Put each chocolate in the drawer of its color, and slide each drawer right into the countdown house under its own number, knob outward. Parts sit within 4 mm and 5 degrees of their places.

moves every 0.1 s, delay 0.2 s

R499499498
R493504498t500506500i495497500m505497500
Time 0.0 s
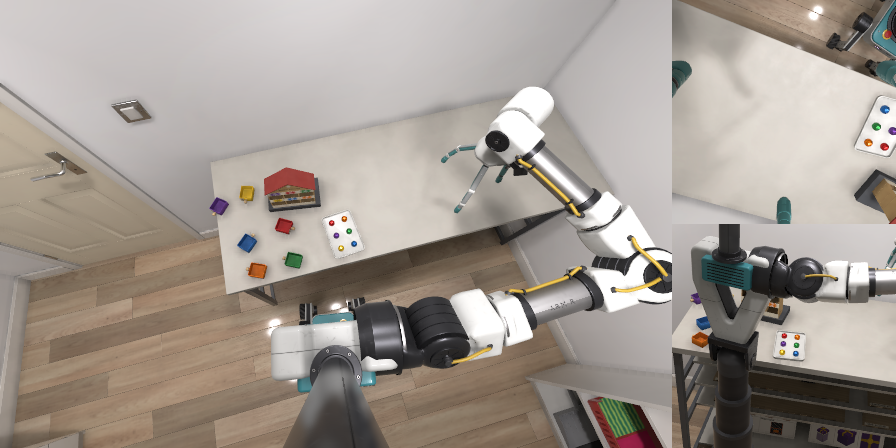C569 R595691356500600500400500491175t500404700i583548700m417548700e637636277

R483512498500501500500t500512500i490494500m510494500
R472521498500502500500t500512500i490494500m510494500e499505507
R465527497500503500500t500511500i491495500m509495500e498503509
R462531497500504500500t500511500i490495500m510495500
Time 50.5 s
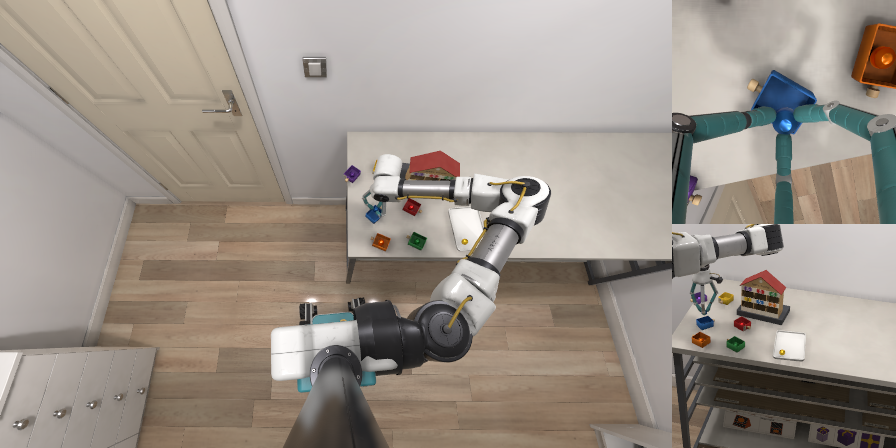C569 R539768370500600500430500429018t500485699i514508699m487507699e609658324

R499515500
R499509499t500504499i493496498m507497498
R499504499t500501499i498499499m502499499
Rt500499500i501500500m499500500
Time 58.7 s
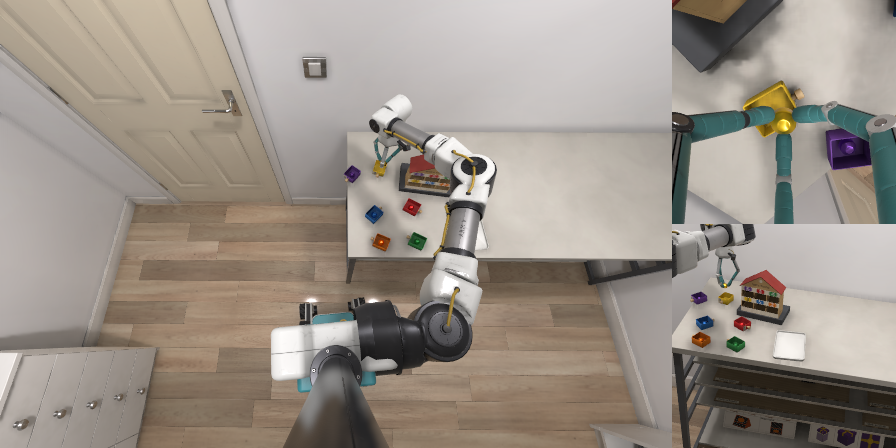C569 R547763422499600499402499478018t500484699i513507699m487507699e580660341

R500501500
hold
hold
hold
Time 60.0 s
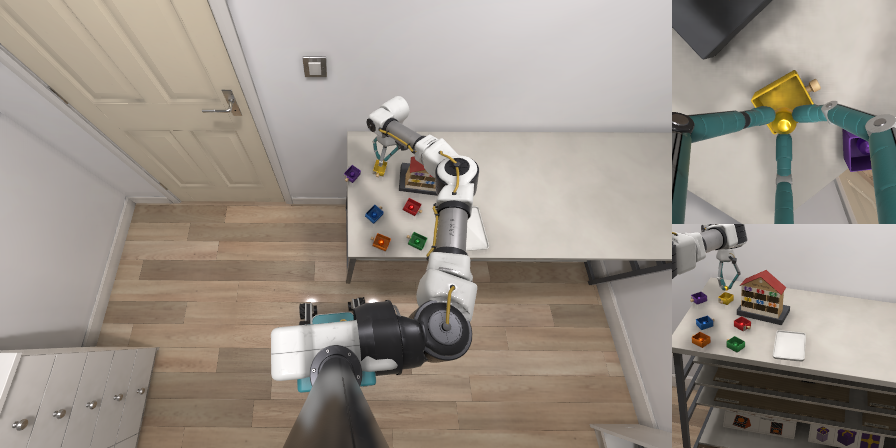C569 R548769426500600500402500478018t500484699i514507699m487508699e574664342

R499514499
R499509498t500504499i494496498m505497498
Rt500501499i498499499m502499499
Rt500499500i501500500m499500500
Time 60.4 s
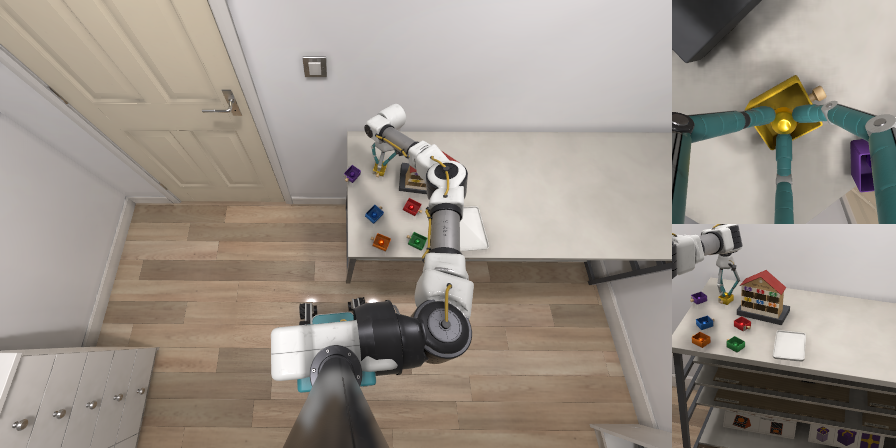C569 R547776426500600500402500478018t500484699i514507699m487508699e570670342

Rt500499500i501501500m499501500
Rt500498500i502501500m498501500
Rt500498500i502501500m498501500
hold
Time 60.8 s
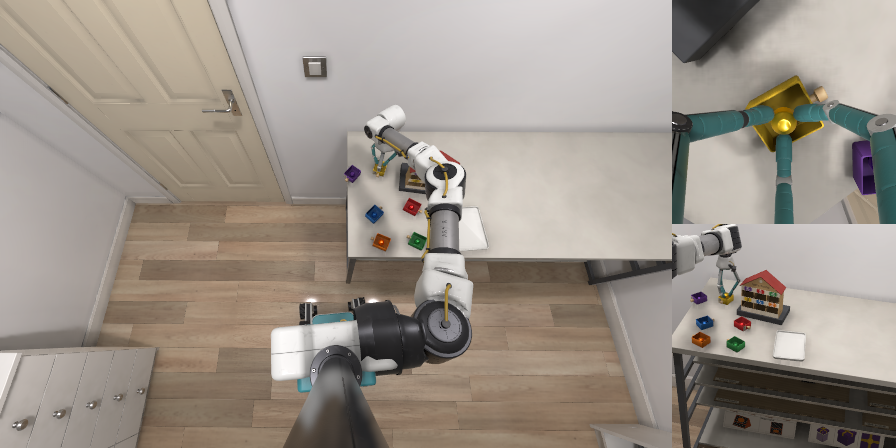C569 R547777426500600500402500478022t500483699i515508700m485509699e570671342

Ri502501500m498501500
Rt500499501
Ri501501500
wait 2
R499487497t500506500i495497500m504498500
R499477497
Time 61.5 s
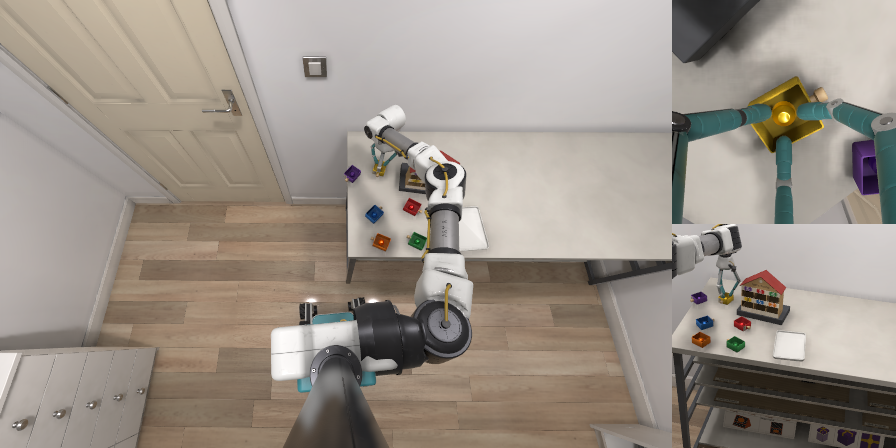C569 R547777426500600500402500478028t500480700i518510700m483510699e570671342

R500469498m504498500e508483502
R500472498t500504499i496498499m504498499e504484502
R499481499t500500499i499500500m501499500
Rt500499500
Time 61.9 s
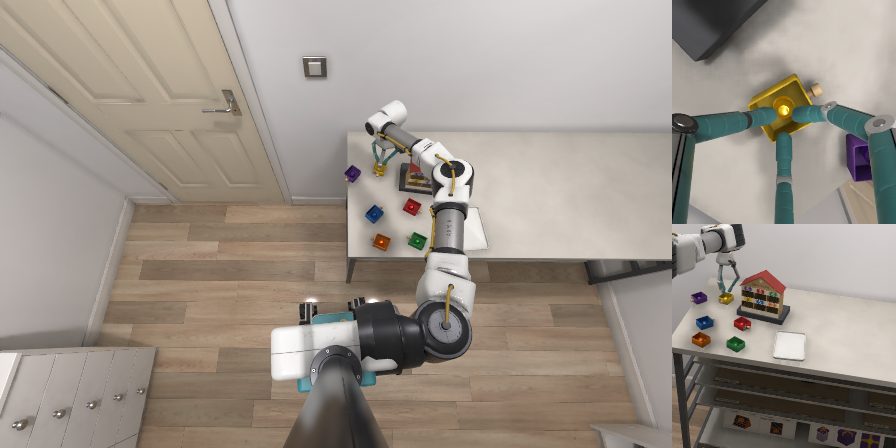C569 R547771426500600500402500478017t500486700i513507700m487508699e573667342

hold
hold
R499498498
B500501499
B501508494
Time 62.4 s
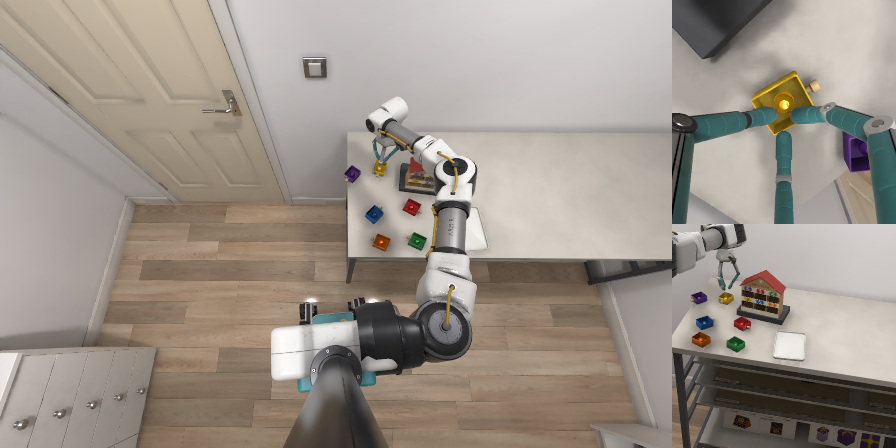C569 R547768426500600500402500478016t500485700i512507700m487507699e574665342

B502521485
B504536474
B505549465
B506558458
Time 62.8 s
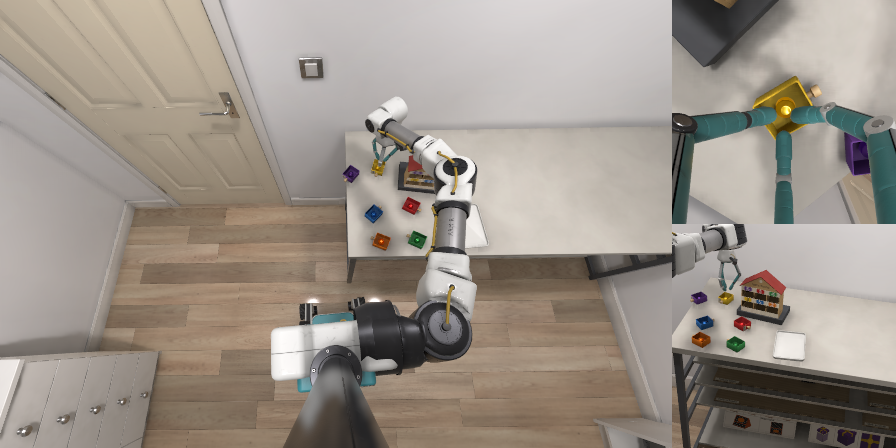C569 R544769426500600500402500478016t500485700i512507700m487507699e570664343

B507563454
B508563453
B507558456
B506550461
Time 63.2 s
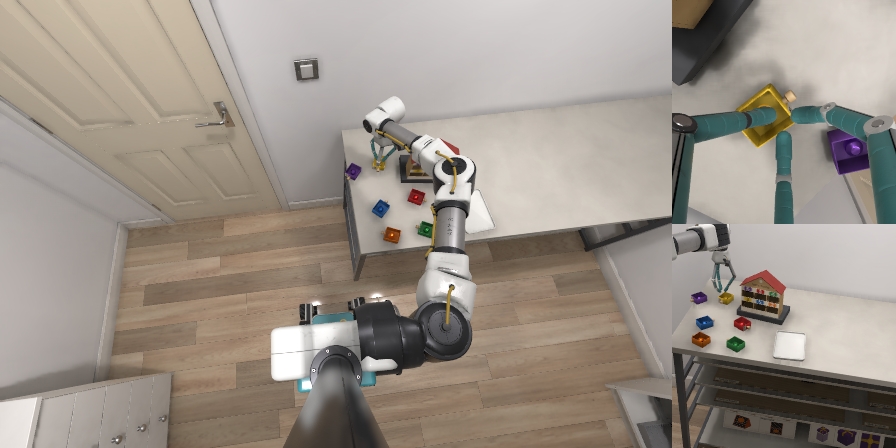C569 R544768426501600500402501478016t500485700i512507700m487507699e572664344

B505539470
B503526480
hold
hold
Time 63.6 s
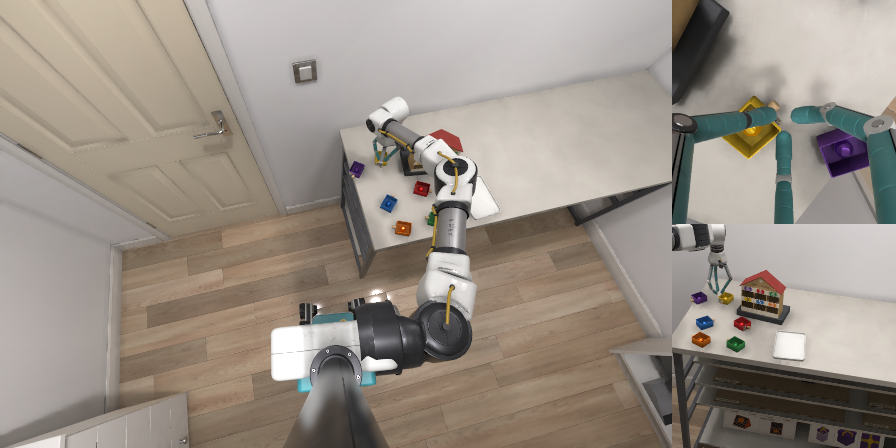C569 R550768427501600500402501478016t500485700i512507700m487507699e578665343

hold
hold
hold
hold
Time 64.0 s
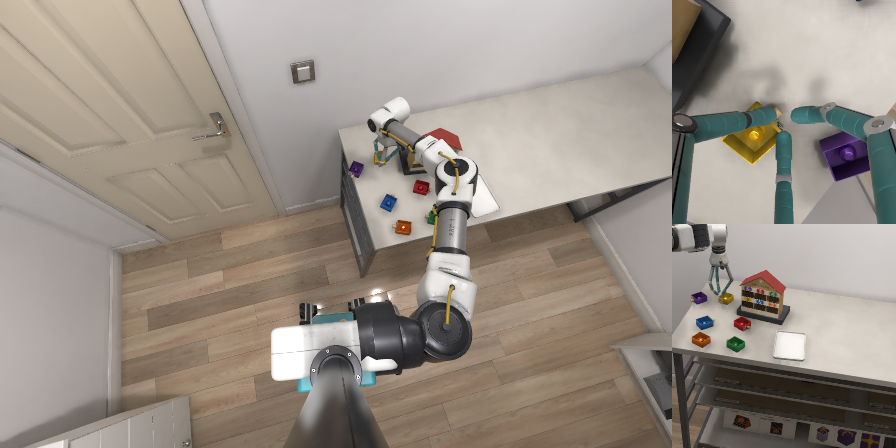C569 R549768426500600500402500479016t500485700i512507700m487507699e575665342

hold
hold
hold
hold
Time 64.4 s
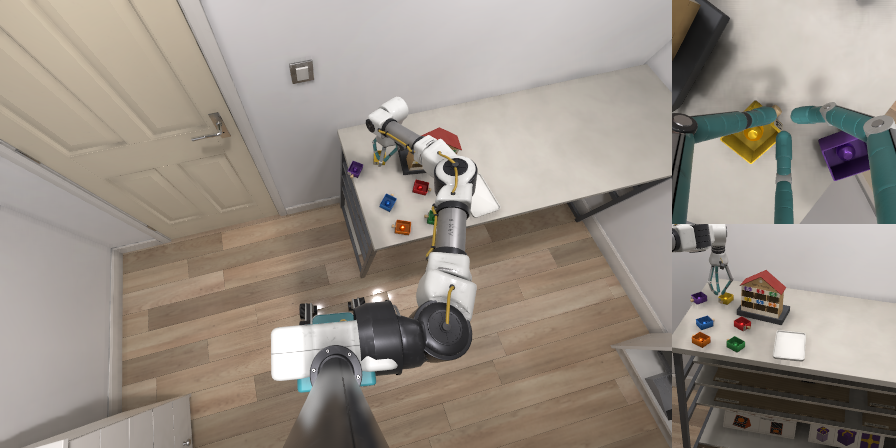C569 R547768426500600500402500478016t500485700i512507700m487507699e574665342

hold
R499493498506503500500
R497488498514506499500
R492489498524510500500
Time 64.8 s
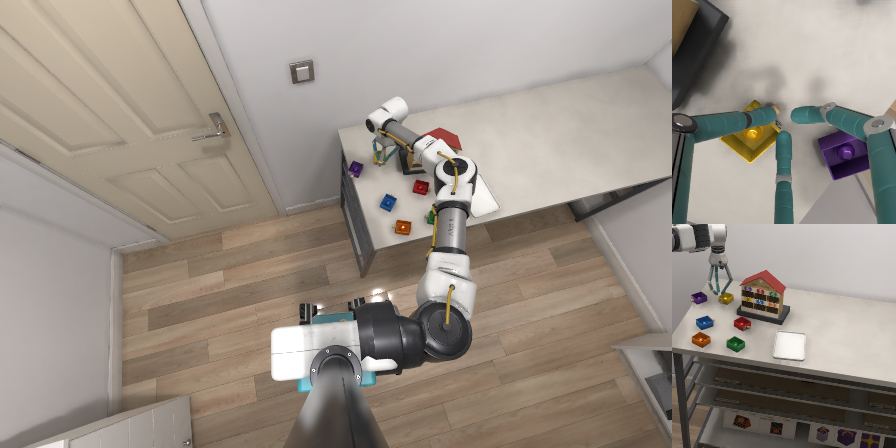C569 R547768426500600500402500478016t500485700i512507700m487507699e574665342

R486497499532513501500
R482509501534514504500
R481517502533513505500
R485519503526510506500
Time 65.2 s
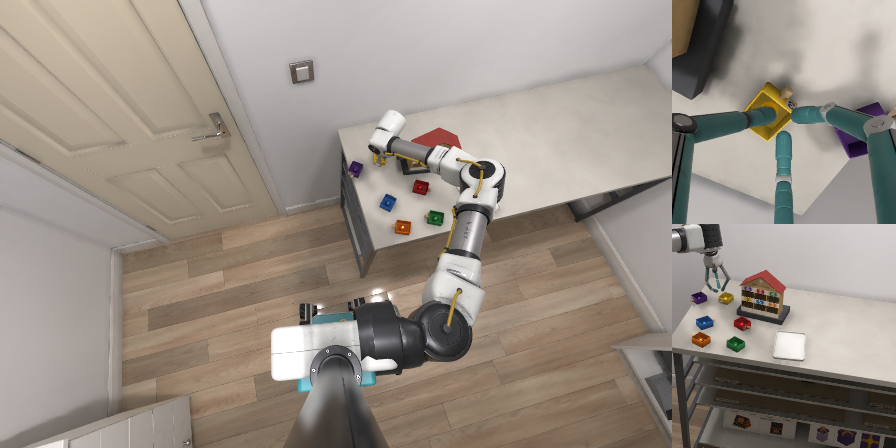C569 R545766429503596528401506492016t500485700i512507700m487507699e588660338

R491516502520507505500
R496509502512503503500
hold
hold
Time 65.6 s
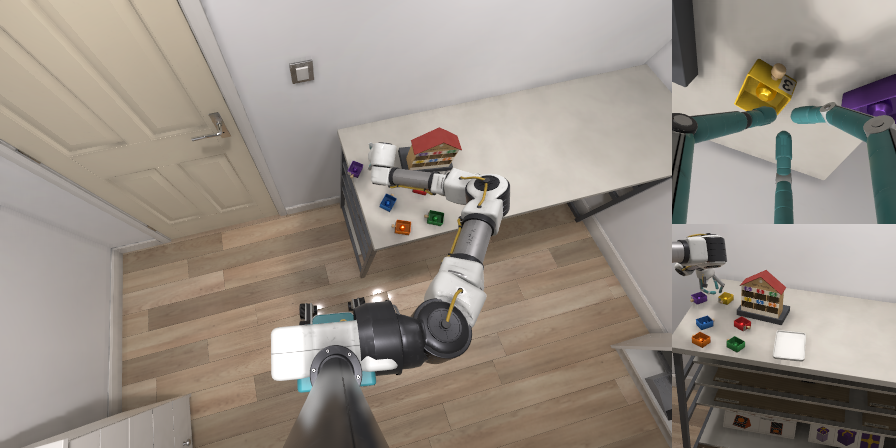C569 R541771432503584555400501504016t500485700i512507700m487507699e595669332

hold
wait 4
R499499500
hold
hold
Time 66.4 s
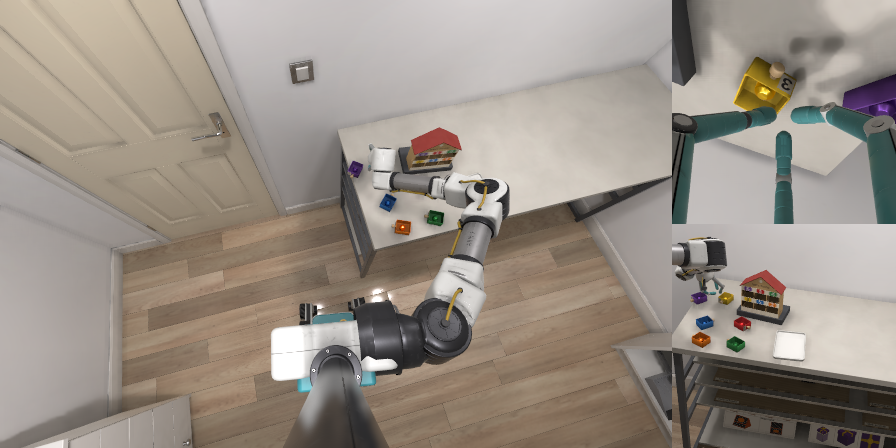C569 R541772432502582557400500504016t500485700i512507700m487507699e596672331

R499498499
hold
R500499499
R500507503500501500500
R500516507
R499521509
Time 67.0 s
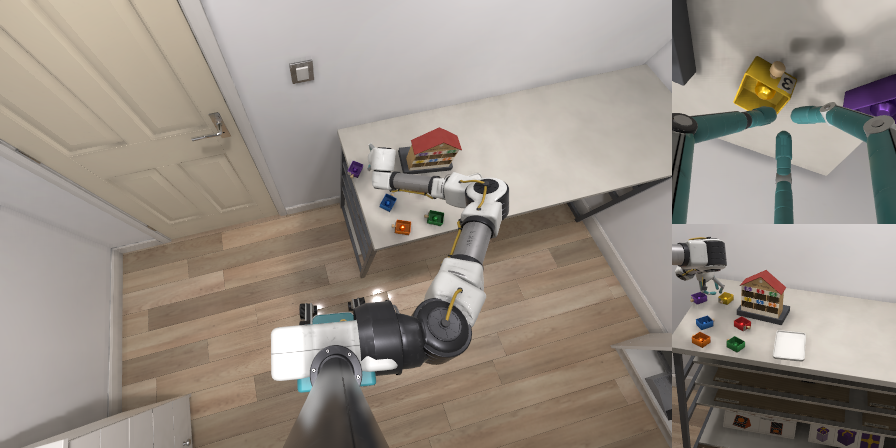C569 R541772433502582557400500504016t500485700i512507700m487507699e596672331

R499520508501501500500e487512504
R500515506
R499510504
R500504502
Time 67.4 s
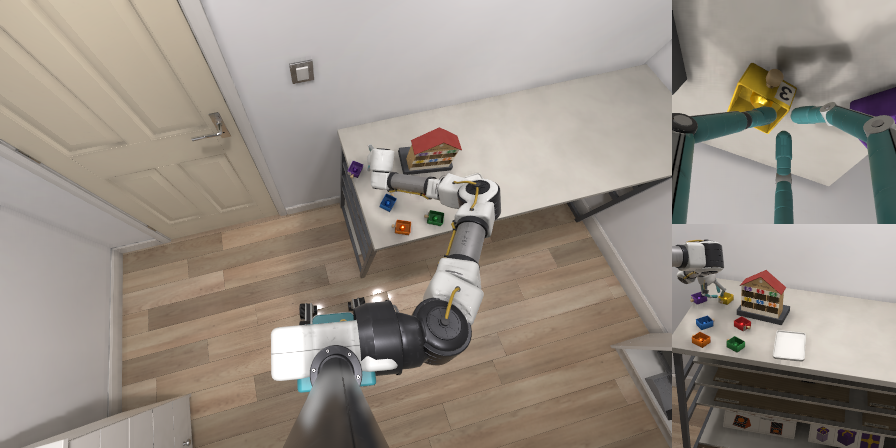C569 R541778435503582557400500506016t500485700i512507700m487507699e592676332

hold
hold
Rt500503500i498498500m502499500
Rt500505500i496497500m504498500
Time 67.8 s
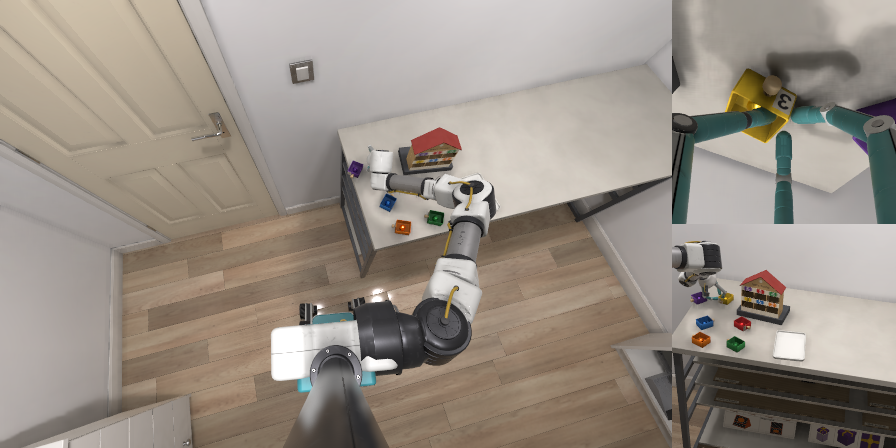C569 R541781437503582558400500506016t500485700i512507700m487507699e590677333

Rt500505500i496497500
Rt500505500i495498500m504498500
Rt500505500i495497500m504498500
Rt500501500i495497500m504498500
Ri500499499m504497500
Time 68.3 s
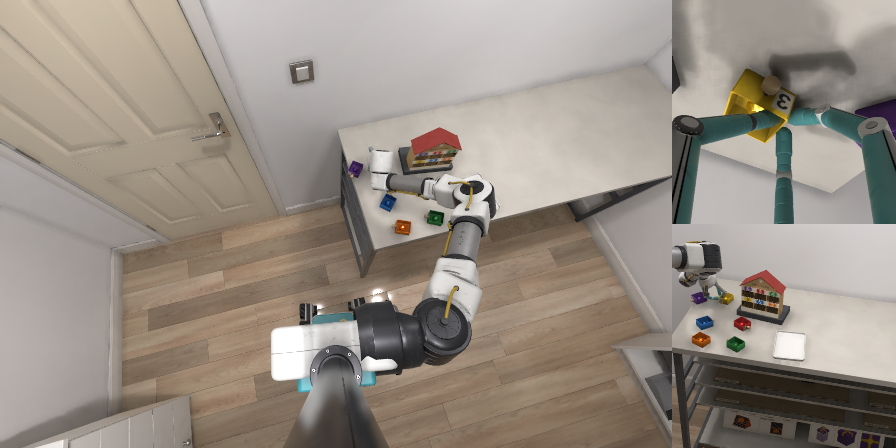C569 R541781437503582558400500506007t500490700i508505700m491505699e590677333

Rm504497500
Rt500503499i497497499m501499500
Rt500510497i488493496m508494496
Rt500516494i481489492m516490492
Rt500519492i478487489m521487489
hold
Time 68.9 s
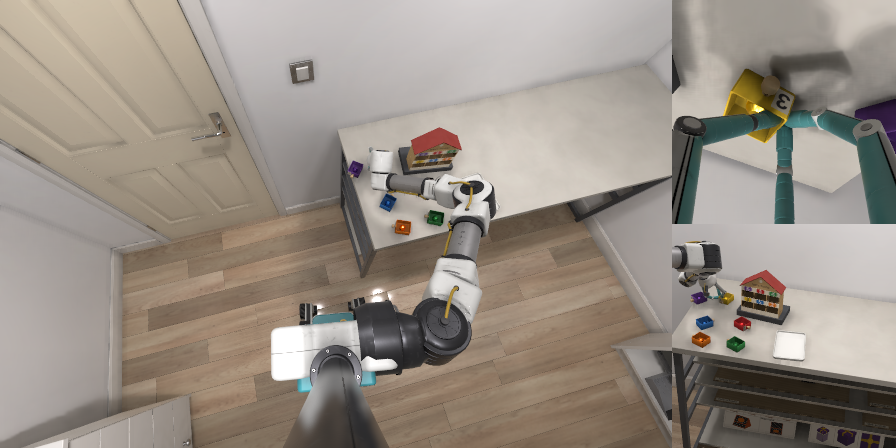C569 R541781437503582558400500506001t500492700i504503700m495504700e590677333

Rt500517493i479486489
hold
hold
R502487494
R506476486
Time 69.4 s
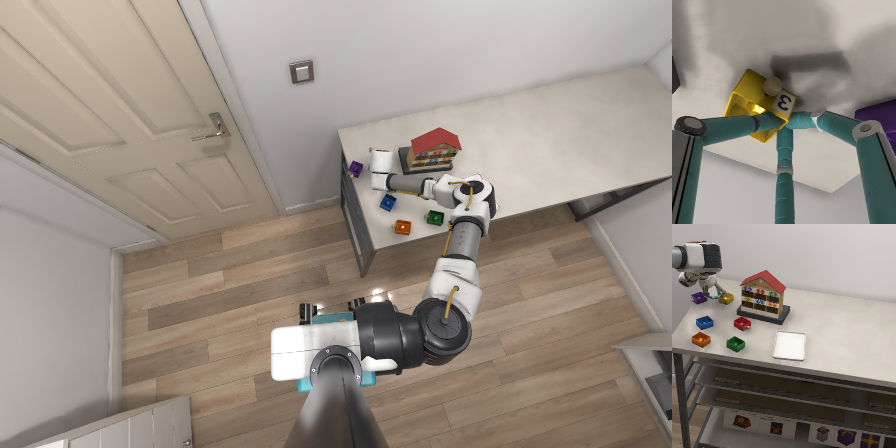C569 R541781437503582558400500506000t500493699i504504699m496504699e590677333

R516465471
R525463456
R534467443e556476464
R539473437
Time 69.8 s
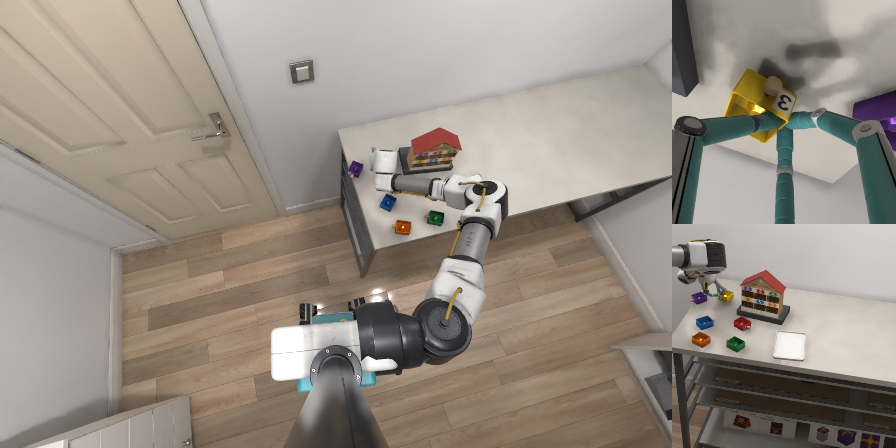C569 R545773431503582558400500506000t500493699i504504699m496504699e596674330

R545484437t500516494i479485489
R549492443500499500500
R548499457
R543502472501498500500
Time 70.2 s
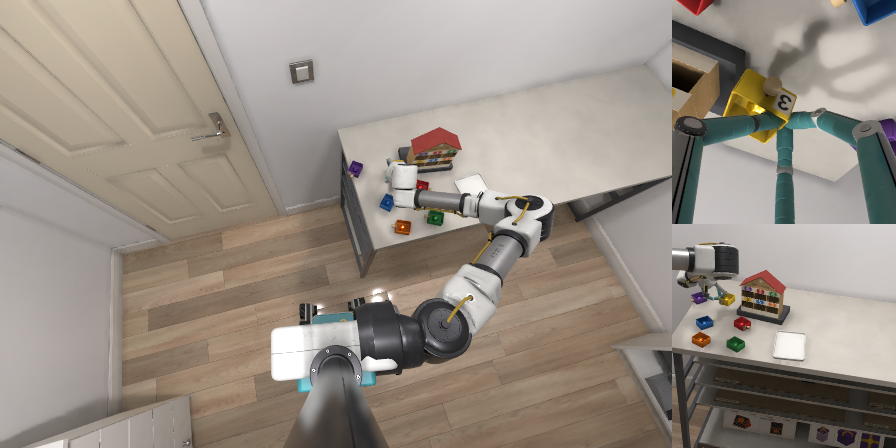C569 R558765411503581558400500506000t500493699i504503699m496504699e615666317

R534504486503498499500
R528506495504498499500
R521506500505498499500
R517505503506498500500i480484489
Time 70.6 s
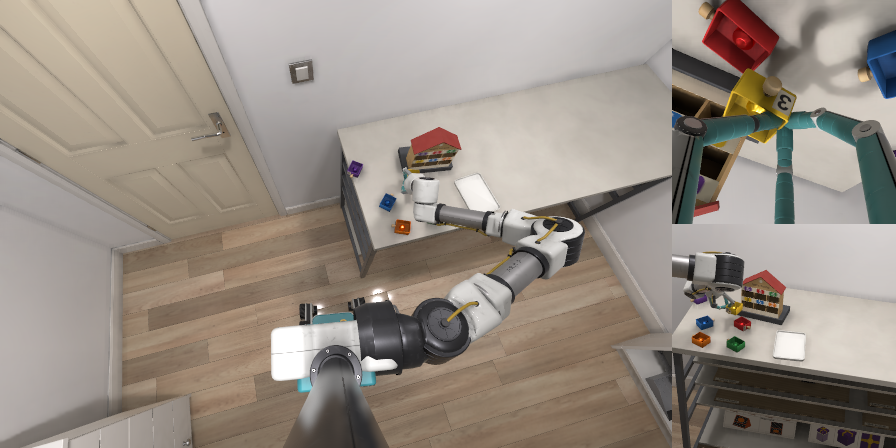C569 R573766402502580560400500504000t500493699i504503699m496503699e627665302

R512505505507498500500
R510505506508498499500
R506505508509498499500
R503504508508499499500
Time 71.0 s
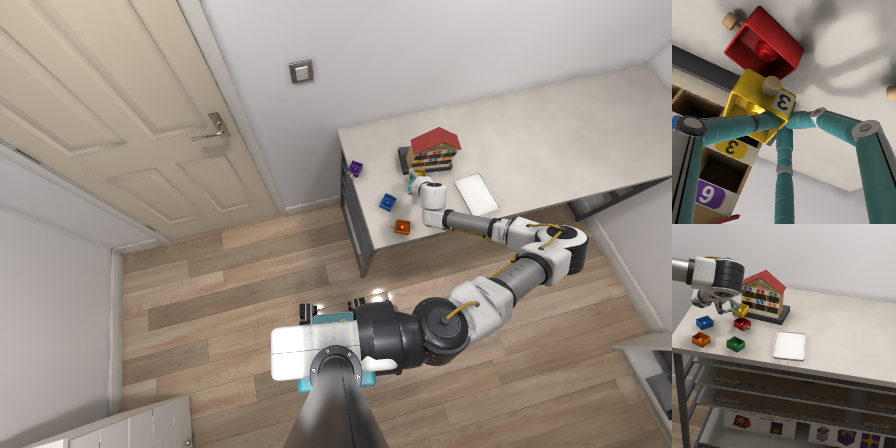C569 R578768404501576565400500502000t500493699i504503699m496503699e629667297

R501503506506499500500
R499500503
hold
hold
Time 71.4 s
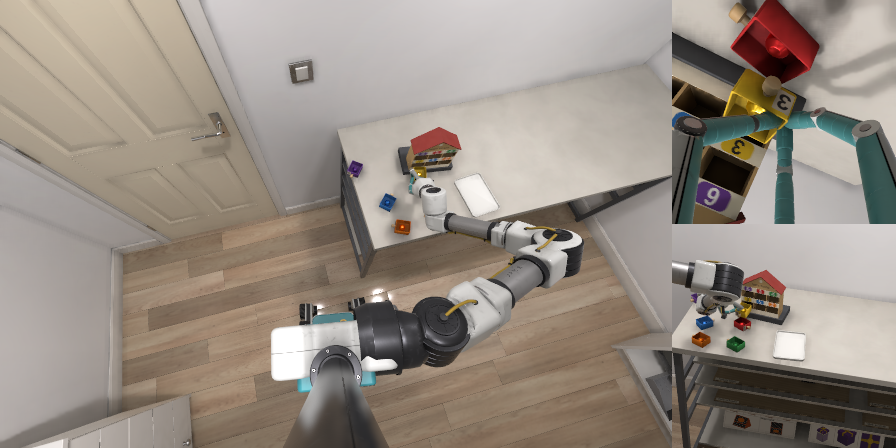C569 R580770407501570571400501500000t500493699i504503699m496503699e629670296

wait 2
R499498501499501500500
R499497504498501501500
R499496506497501501500i480483488
R499497506e497494507
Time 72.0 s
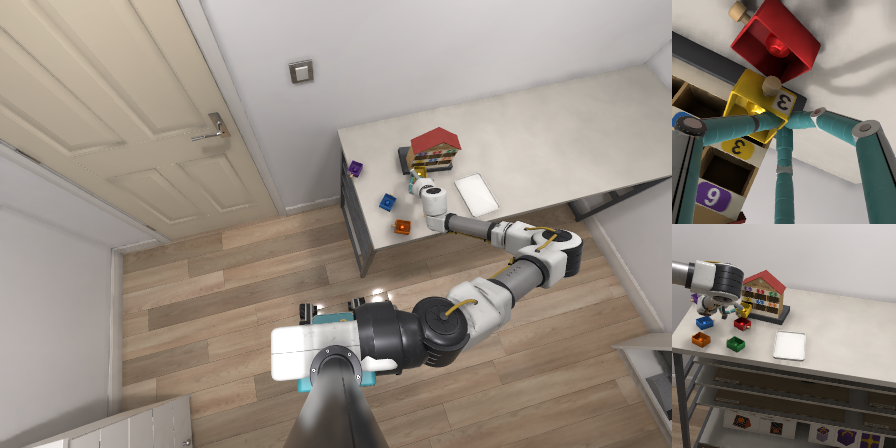C569 R580770407501570572400501500000t500493699i504503699m496503699e629671296

R498498505
R497499504
R496501503
R496501503499500500500
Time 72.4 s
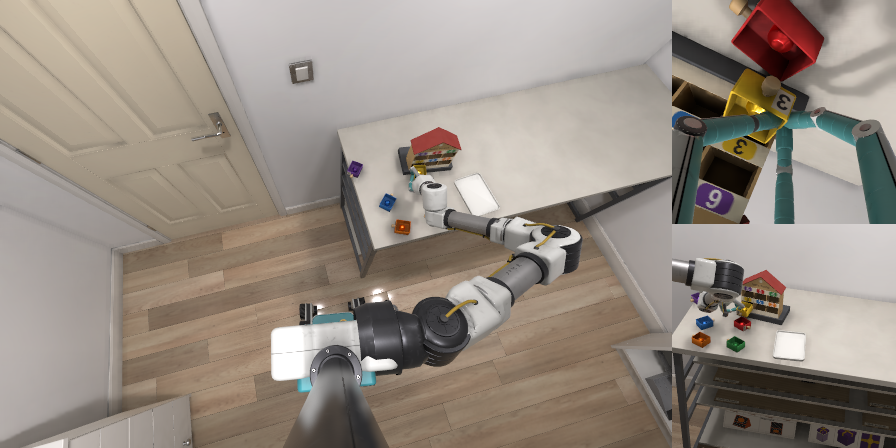C569 R580769409500572570400500501000t500493699i504503699m496503699e628669299

R497499503499499500500
R498497504496497500500
R500495505494495500500
R502493506491494500500
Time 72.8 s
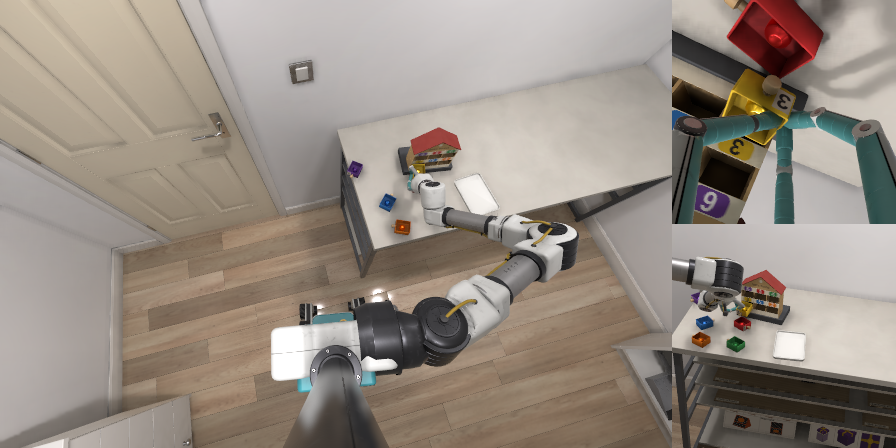C569 R579770411500572569400500501000t500492699i504503699m496503699e627670300

R503493505490494500500
R503492506490494499500
R502493505492495499500e496488509
R501495506495496499500e496493508
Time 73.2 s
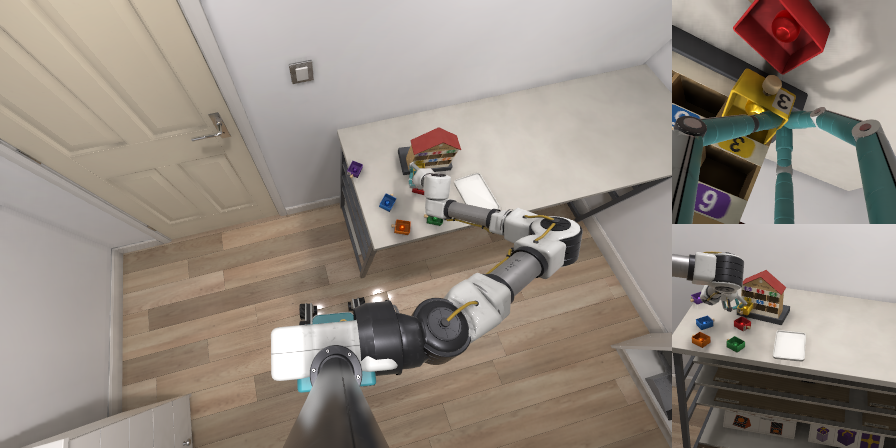C569 R579769412496578562400499494000t500492699i504503699m496503699e626665303

R500497505e497499505
R499498506e496501506
R498497506499500500500e497503503
Re497502504
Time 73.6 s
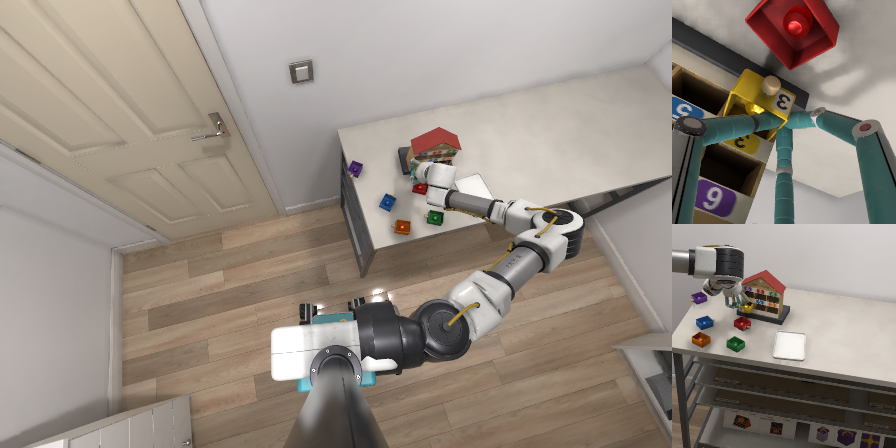C569 R580768414493582556401499489000t500492699i504503699m496503699e625661305

hold
hold
hold
Rt499514495i482484490m517489492
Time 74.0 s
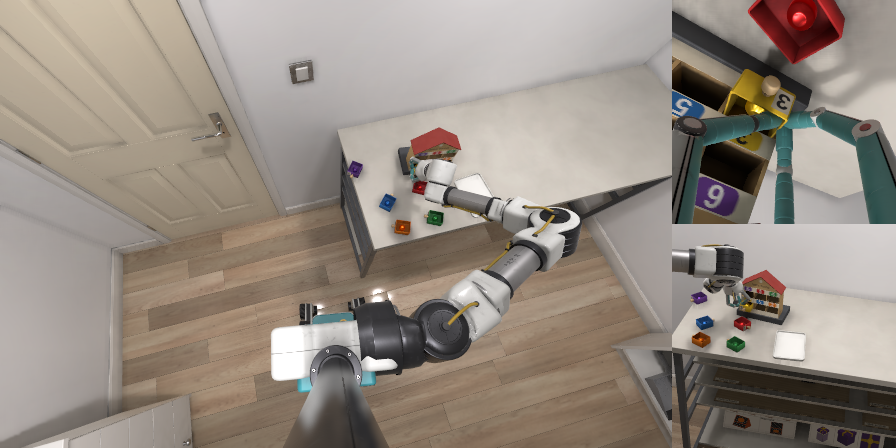C569 R580768416493583555401499489000t500492699i504503699m496503699e624662306

Rt500506498i492493496m508495497
Rt500499500i500501500m500501500
Ri501501500m499501500
Rt500499500i501501500m499501500
Rt500499500i502500500m498500500
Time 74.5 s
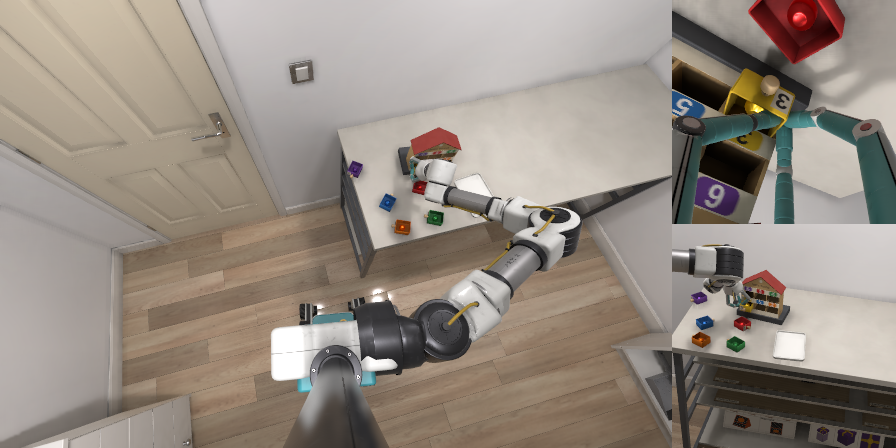C569 R580768416493583555401499489002t500490700i505503700m495504700e624662306

Rt500497500i503501500m497501500
Rt500496500i505502500m496502500
Rt500497500m496502500
Rt500500499
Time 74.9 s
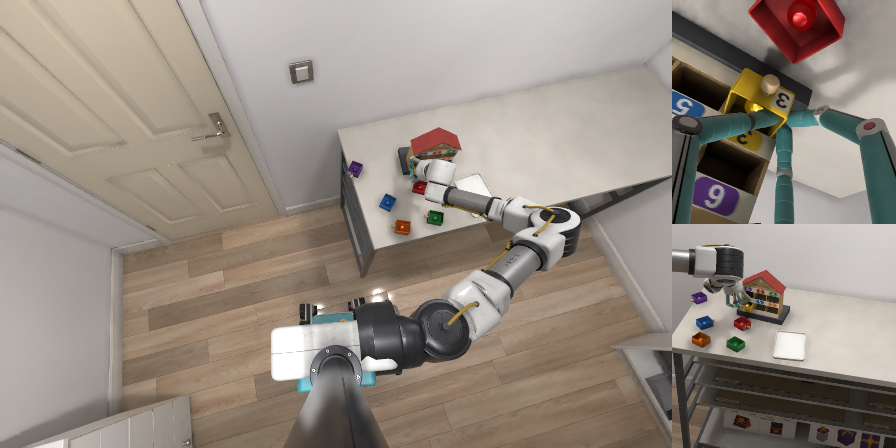C569 R580768416493583555401499489007t500488700i507505700m492505700e624662306

Rt500501500
R499494497t500501500
R500488494
R501485487501497498500
R503485481502493495500
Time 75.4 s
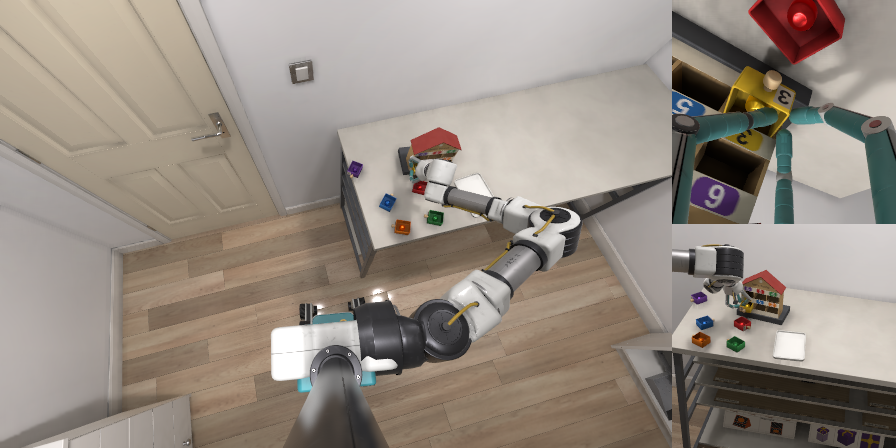C569 R580768416493583555401499489013t500487700i511506700m489507700e624662306

R506494474502490493500
R510503470502489492500
R511515473502489492500
R508522482502489492500
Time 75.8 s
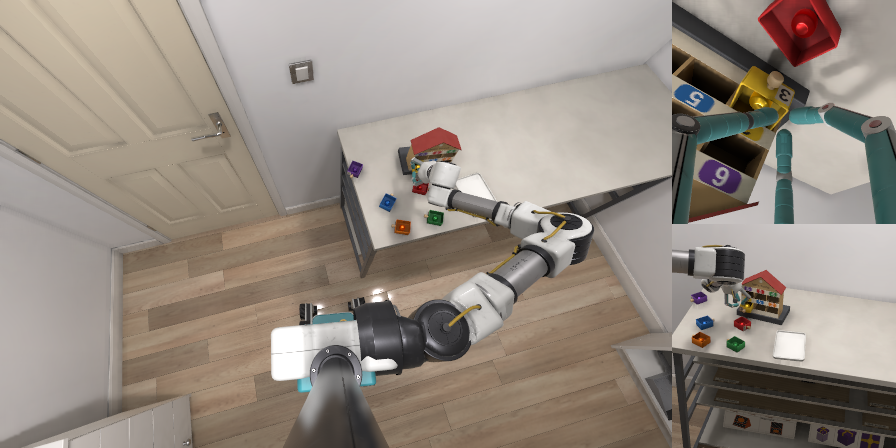C569 R581763411494582556402504483013t500487700i511506700m489507700e628660301

R503520495502492494500
R500513505
R497504512500498499500
R497499516
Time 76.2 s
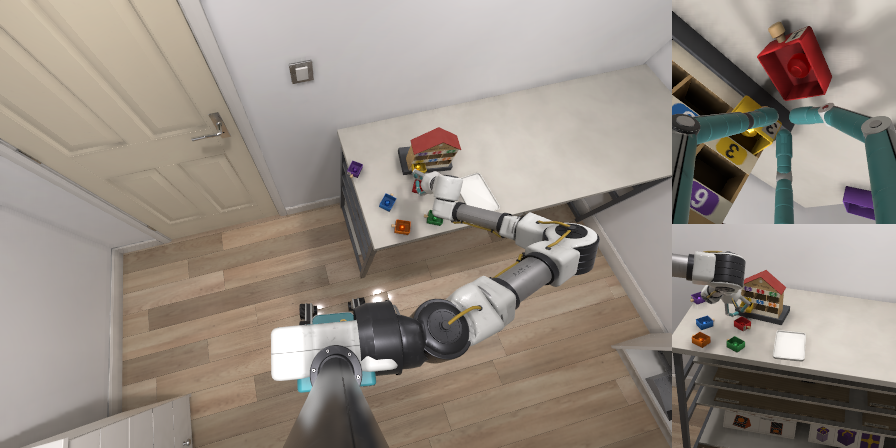C569 R585770404494582557405513471013t500487700i511506700m489507700e630662297

R497497518
R497497519
R497497516e492497513
R497497513e493497511
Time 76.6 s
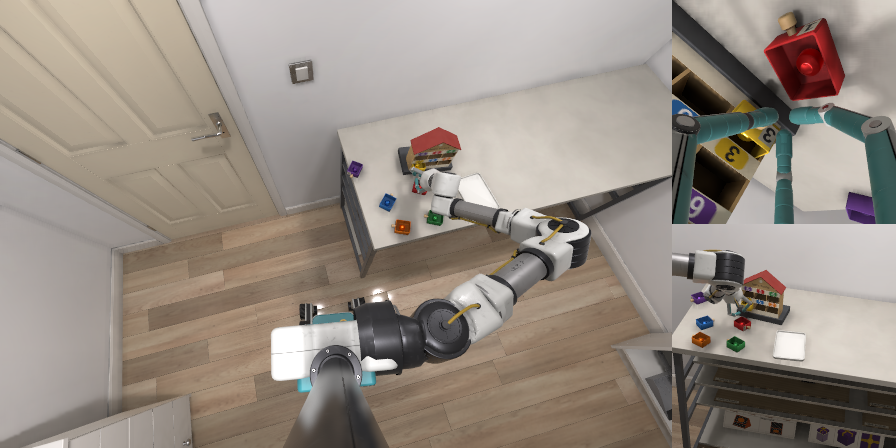C569 R584771409494582557406514470013t500487700i511506700m489507700e627663301

R498497508e495498508
R499498505e497500504
Re498501503
hold
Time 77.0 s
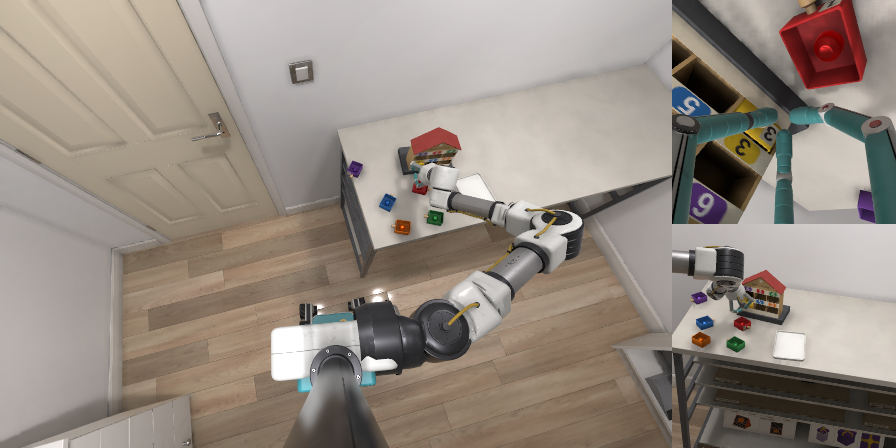C569 R583771415494582557406514470013t500487700i511506700m489507700e625662305

R499499500
hold
Rt500498500
Ri501500500
R498498495499504501500t500496501i502501500m499501500
R498496489497508503500t500496501
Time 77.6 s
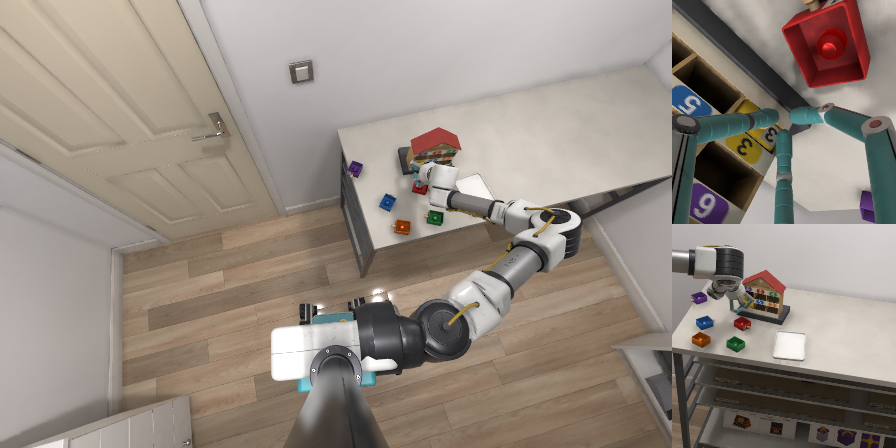C569 R584771415494582557406514470012t500488699i511506700m489507700e625662306

R495494480494516505500t500496501
R491493473491523507500t500500499
R486493469490530508500t500501500
R483495468489533508500
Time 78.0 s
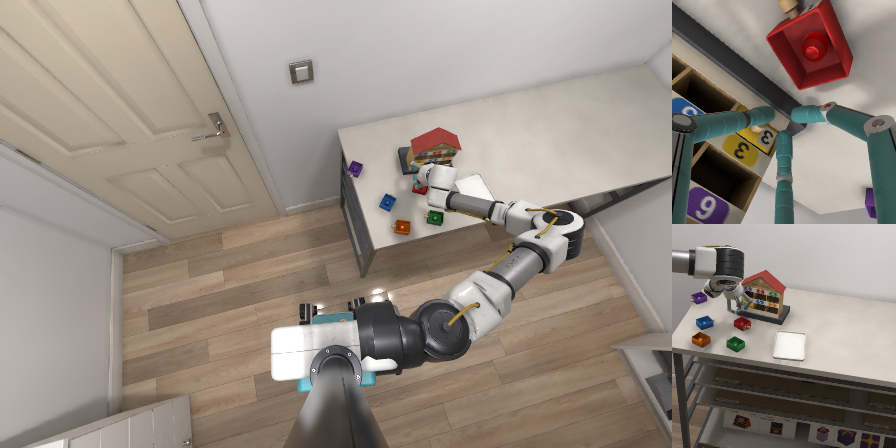C569 R583770411497584554402509481017t500484700i513507700m488507700e625661305

R481496468490534507500t500501500e494498509
R480496469490535506500e492497512
R480496469491535505500e490498514
R480496470492536504500e488501516
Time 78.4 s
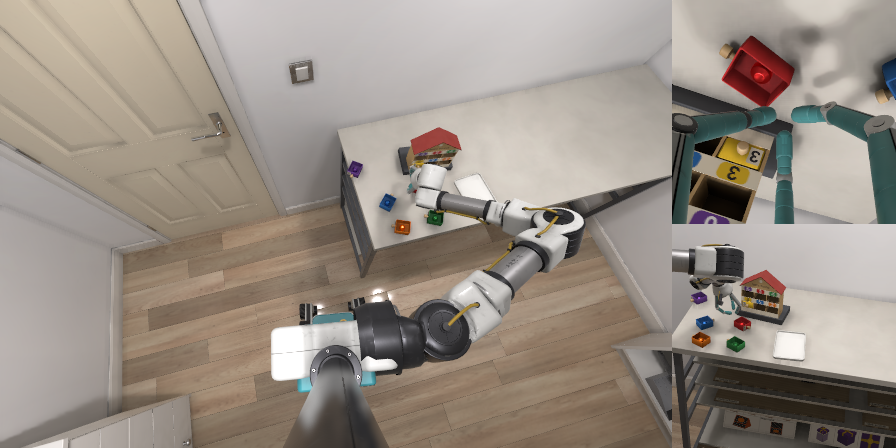C569 R578769400507590543402499519016t500485700i513507700m488508700e625661306

R479497470494536502500e486501518
R479498470495537501500
R479497470496537499500
R480498470496537498500
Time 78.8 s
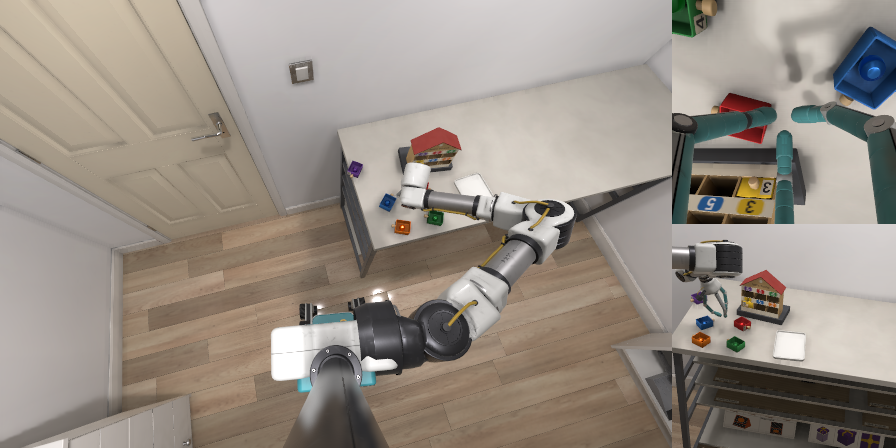C569 R573769389518594529419498558016t500486699i513507700m488508700e621661311

R480499470497537497500
R480499471499537496500
R481500472500537495500e477509520
R482501473501537493500e476508520
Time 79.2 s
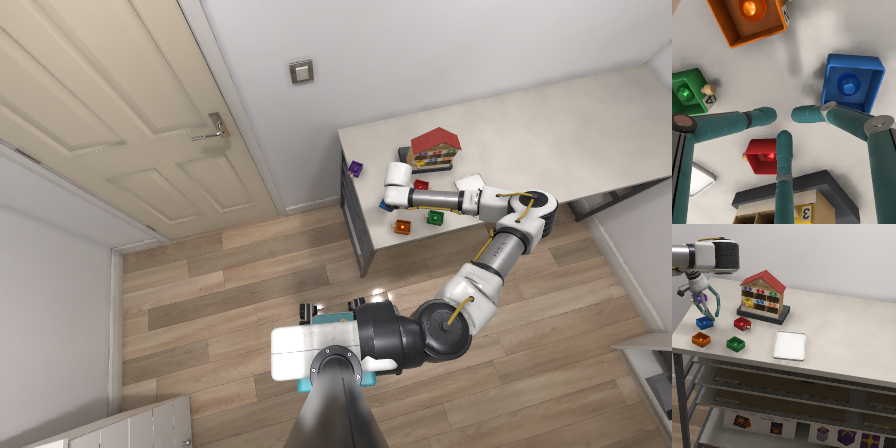C569 R567768378530594515451502587016t500486699i513507700m488508700e615663318

R484502475502535492500
R486504477503532492500
R490505483503526492500
R494506488502520494500
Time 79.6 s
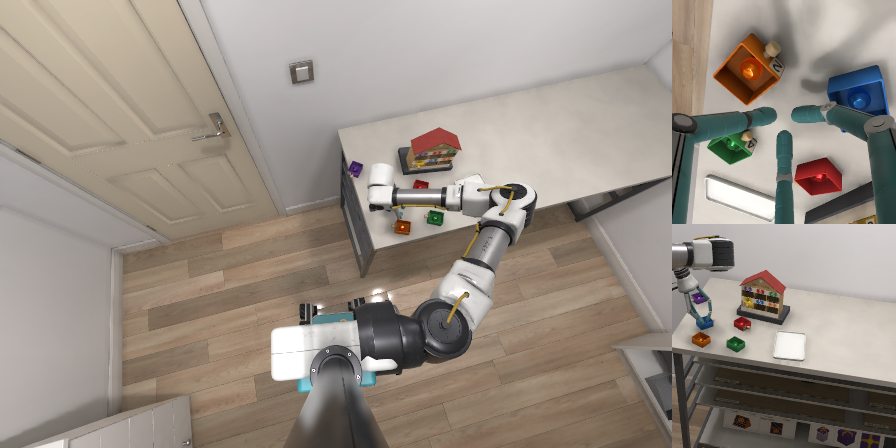C569 R562769368541591501493503600016t500486699i513507700m488508700e607666325

R497505493501513496500
hold
hold
hold
